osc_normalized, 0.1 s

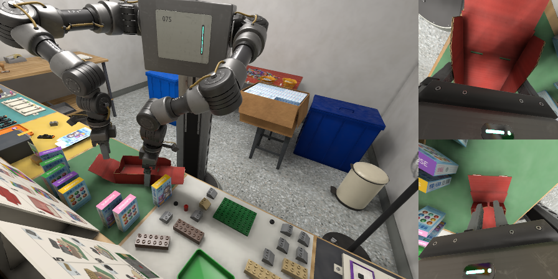R 451 -195 107, 1 -3 -100, -88 -48 0, 23. L 414 -46 13, 3 -14 -99, 98 22 0, 108. Base. Camera 935 256 592, -81 -11 -57, -20 98 8

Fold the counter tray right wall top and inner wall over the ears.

[0.014, -0.066, 0.024, 0.015, 0.007, 0.267, 0.63, 0.000, 0.000, 0.000, 0.000, 0.000, 0.000, -0.88, 0.000, 0.000, 0.000]
